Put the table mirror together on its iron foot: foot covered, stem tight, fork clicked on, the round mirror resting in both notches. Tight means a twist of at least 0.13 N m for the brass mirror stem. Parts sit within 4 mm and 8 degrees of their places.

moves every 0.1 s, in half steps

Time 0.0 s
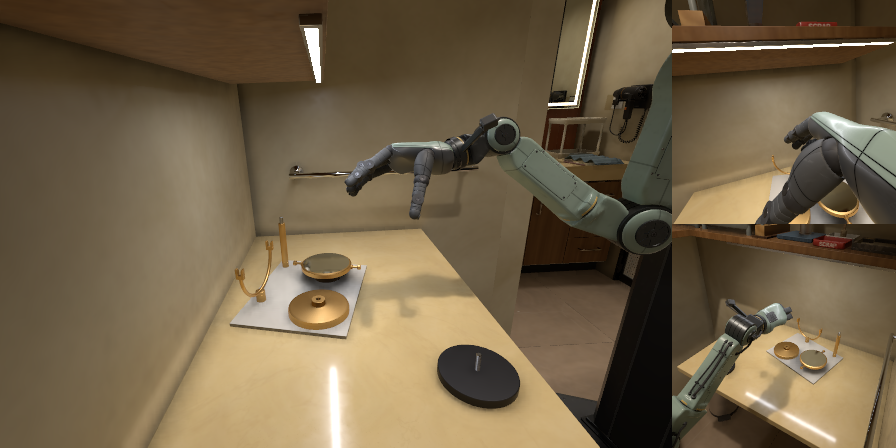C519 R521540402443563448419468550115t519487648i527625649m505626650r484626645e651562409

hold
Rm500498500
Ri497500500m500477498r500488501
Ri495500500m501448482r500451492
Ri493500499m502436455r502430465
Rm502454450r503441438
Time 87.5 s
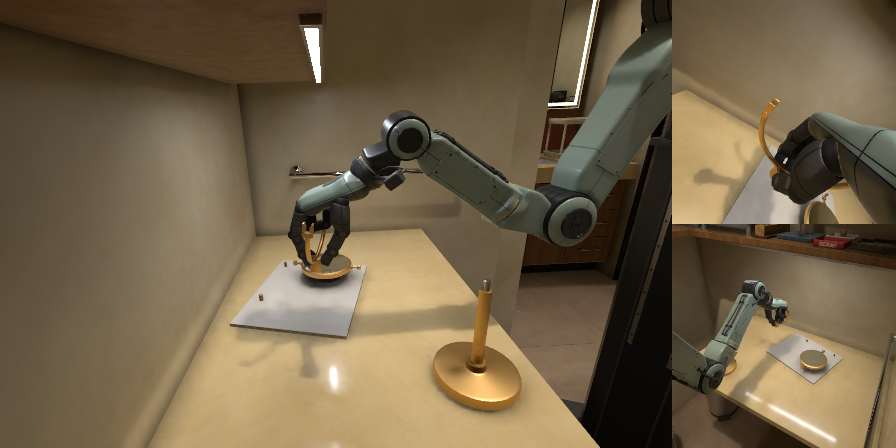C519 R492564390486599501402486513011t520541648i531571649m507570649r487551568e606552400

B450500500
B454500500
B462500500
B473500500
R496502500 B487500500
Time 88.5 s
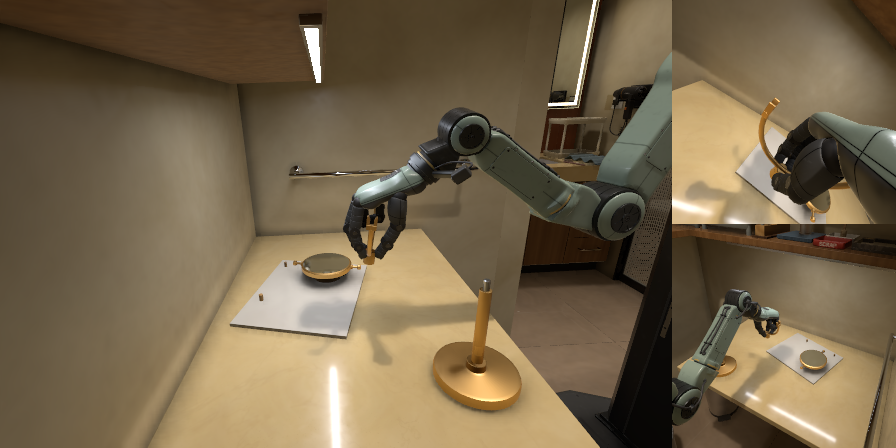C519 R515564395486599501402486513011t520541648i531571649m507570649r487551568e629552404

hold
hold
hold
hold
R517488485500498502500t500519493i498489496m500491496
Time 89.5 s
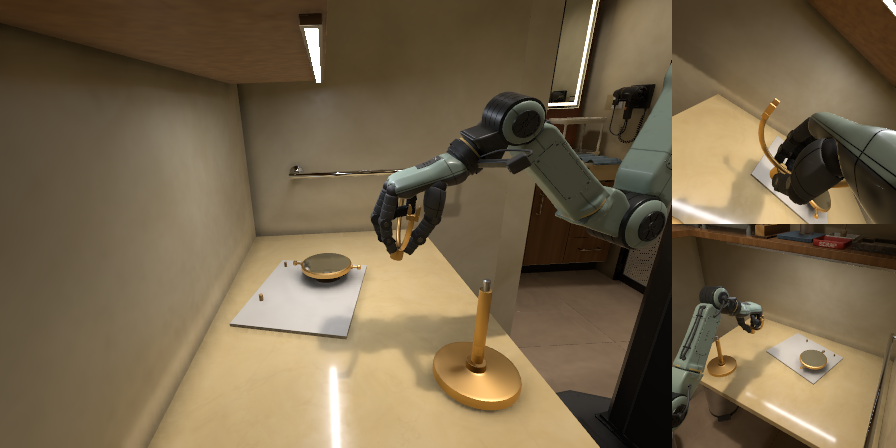C519 R528555381479598501403479509011t519541648i531571649m507571649r487551568e638555400

R566460429501494508500
R568462430501496506500
R572472434500496498500
R573484440499496488500
R562498453500498482500
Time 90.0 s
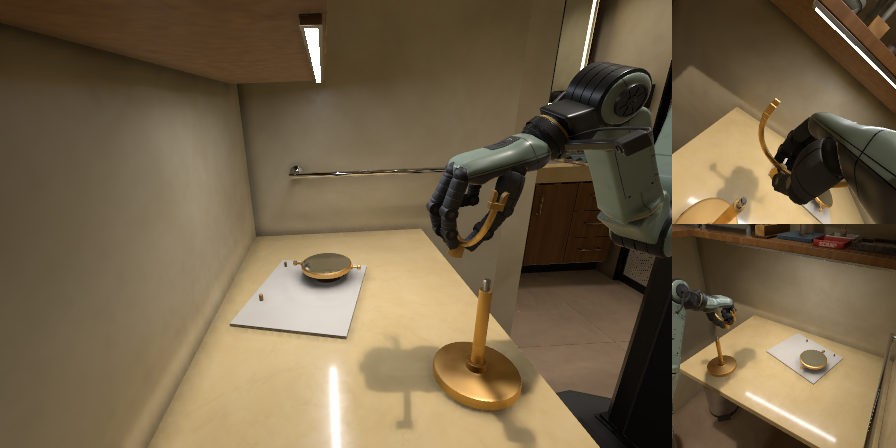C519 R545547364476597501403476505011t519541648i531571649m507571649r487551568e645557395

R547508466498500478500
R526514482498500476500
R507516493500498478500
R498514498500498480500
R498510500499500484500
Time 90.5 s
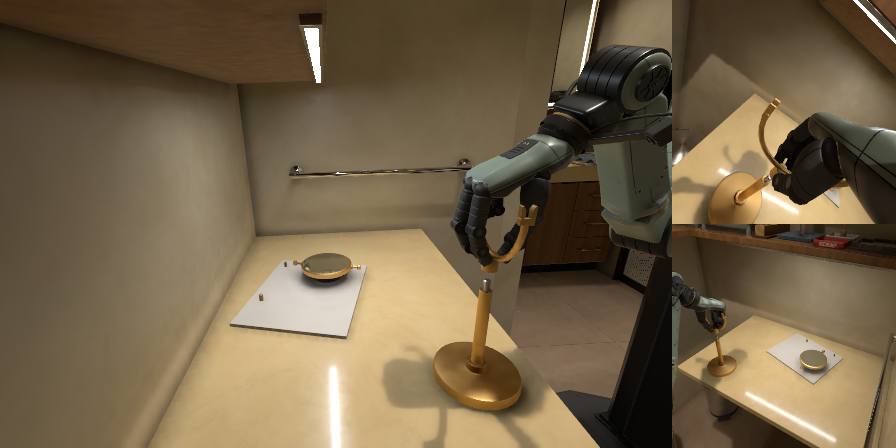C519 R555550358496600500400496504011t519541648i531571649m507571649r487551568e640555391

hold
R500500500
hold
hold
R500502500
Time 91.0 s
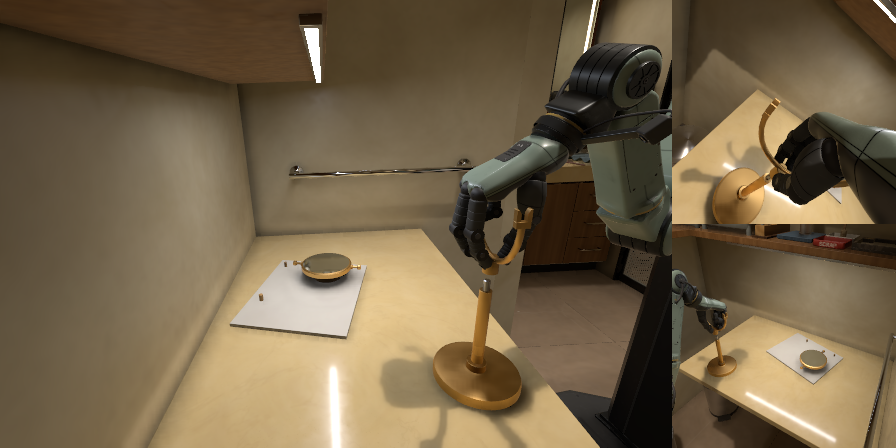C519 R555551358499600500400499504011t519541648i531571649m507571649r487551568e639554390

R500506500
R500510500500500502500t502519493
R498510500500500504500
R498510500
R500510500500500502500
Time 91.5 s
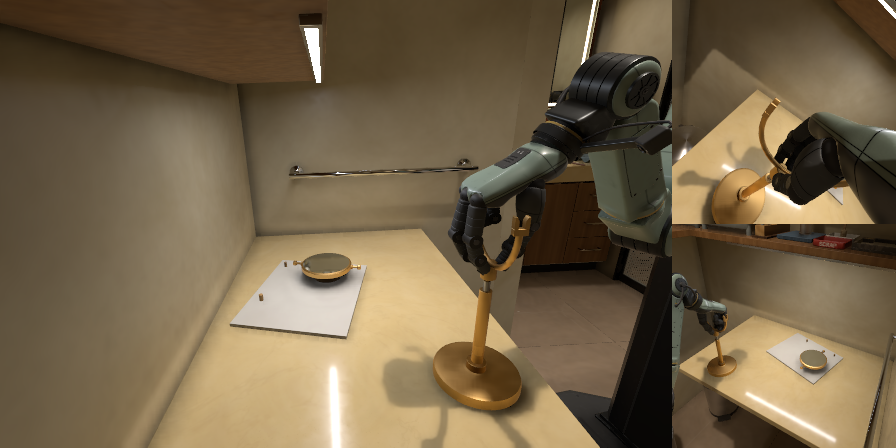C519 R554553358498600500400498504011t519541648i531571649m507571649r487551568e641555392

R500510500
R500510500
R500510500
R500510500
R500510500
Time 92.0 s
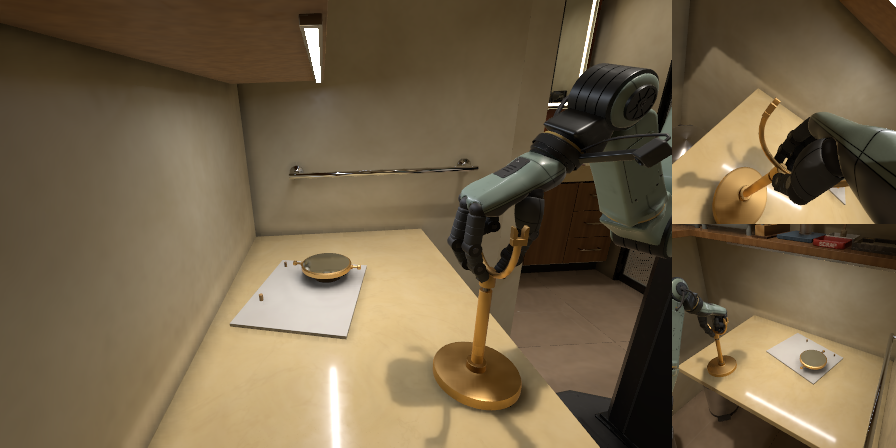C519 R554556358497600500400497504011t519541648i531571649m507571649r487551568e643556393

R500510500
R500510502
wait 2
R500504500
hold
Rt503524491i498487495m500489495
R500508500t505537483i496480492m500482492
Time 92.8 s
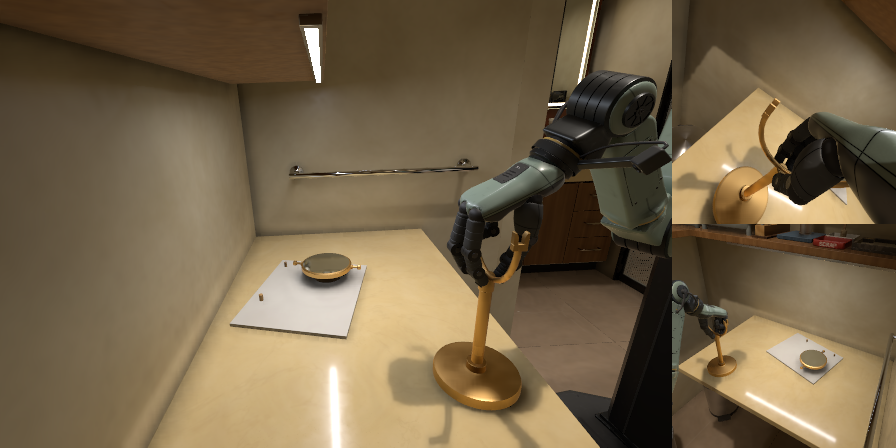C519 R554558358497600500400497504010t519541648i531571649m507570649r487551568e644557393

R500512500t506541480i496478491m499481491
R500516500t506541479m499481490
R500520500m499480490
R500524500
R500530498
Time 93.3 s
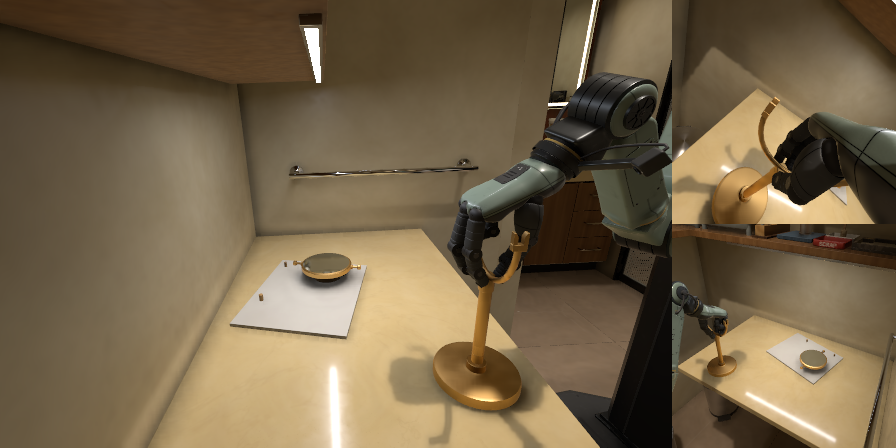C519 R554558358496600500400496505009t520542647i531570649m508570649r487551568e645557394

R500532498
R500536498
hold
hold
R498528498
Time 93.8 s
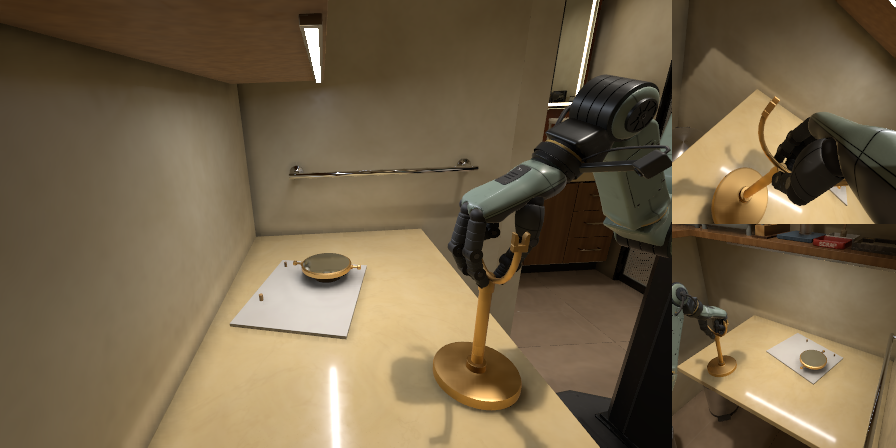C519 R554559358495600499400495505009t520542647i532570649m509570649r487551568e646557394

R498520498
R498512498
R500504498
R500498498
R500492498i495479491m498479489
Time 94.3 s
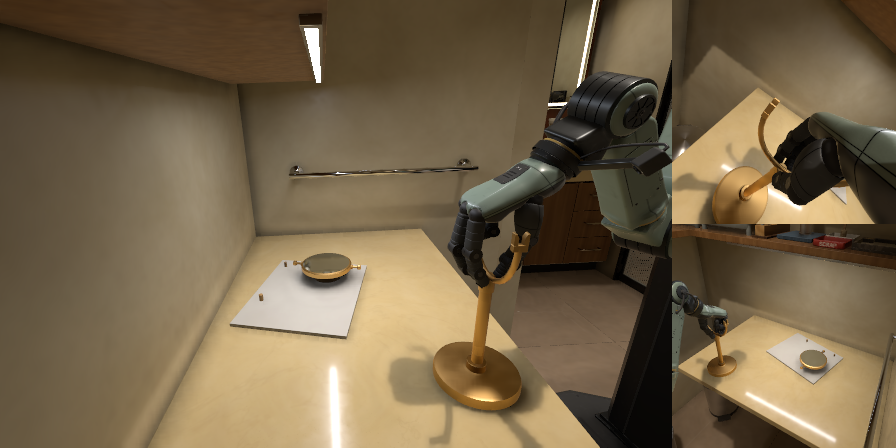C519 R554558358497600500400497505010t520542647i532570649m509571650r487551568e644557393

R500492498
R500492498
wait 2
R500494498t502522492i498489496m497489495
Rt499500500i500499500m500499500
R500496498t500499500i500501500m500501500
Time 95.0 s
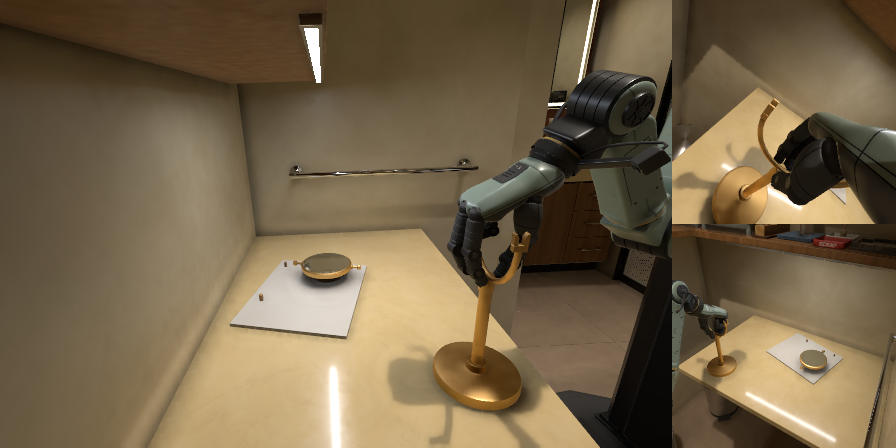C519 R554558358497600500400497505012t521540648i531571650m510571650r487551568e644556393

R500498498
R502502498t500500499i500501499m501501499
Ri500501500
Rt500496500i500505500m501504500r500500501
Rt500492500i499510500m500509499r500498505
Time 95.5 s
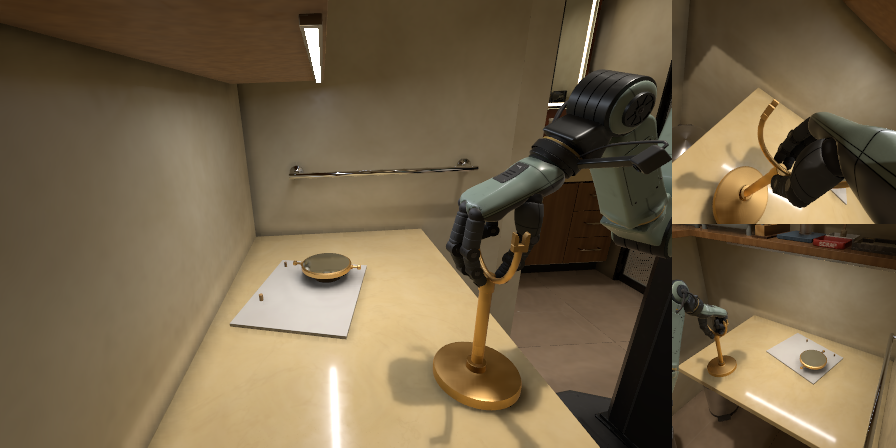C519 R554558358497600500400497504018t520538647i531574650m511575650r487551568e644556393

Rt500490501i500511500m499513499r500499506
Rt499490501i500510500m497511500r500499506
Rt499494501i500505500m497505500r500499506
Rr500499505
R500484500500500504500m499499500r500499504
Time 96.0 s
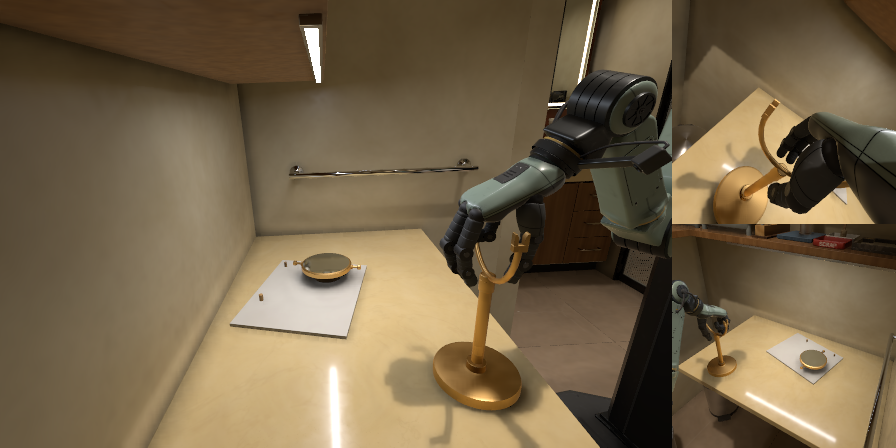C519 R554558358497600500400497504042t520526649i531587650m508588649r487549578e644556393

R502462500499502508500
R504436500501502514500
R504416500502502520500
R502404500502502526500
R500402502502502528500
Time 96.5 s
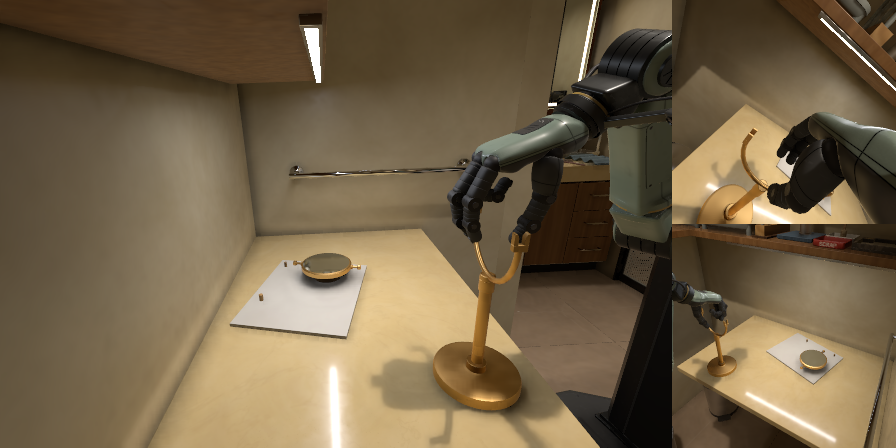C519 R554542358484599501401484506042t519525649i531587650m508587649r487548579e642555389

R481414514500508524500
R455434530499518516500
R432464544495526508500
R417492551494530499500
R415512557492532495500
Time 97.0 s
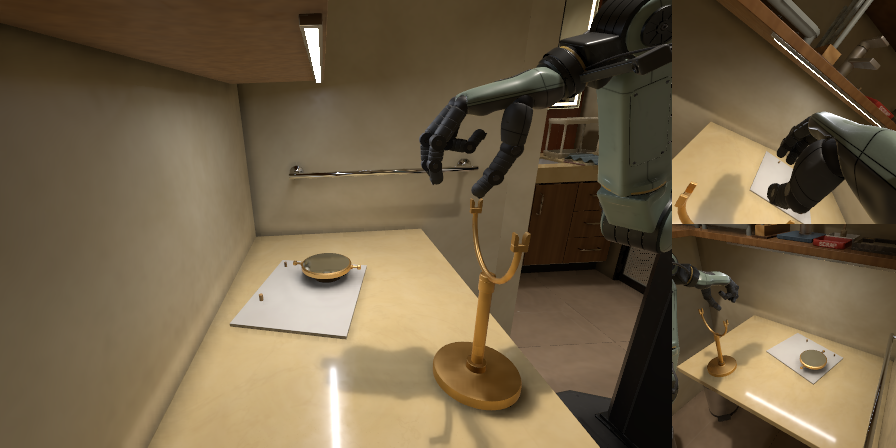C519 R541525367470595503408470524042t519525649i531587650m508587649r487548579e631550386

R418520561492532495500t500499500i500501500m500501500
R426528566492532497500t500495500i500504500m500505500
R434536569492530497500t500492500i500508500m500508500
R444546571494528495500t500490500i500510500m500510500
R451552574494526495500t500489500i500511500m500511500
